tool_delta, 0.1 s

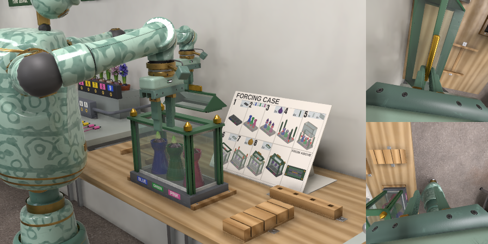R -60 283 1112, -1 100 0, -63 -1 -78, 35. L 6 344 1980, 0 100 0, -76 0 -65, 11. Base. Camera 600, -1 24 97, 100 5 0

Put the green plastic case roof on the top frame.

R500501500 L524527455500500500489 B500500500
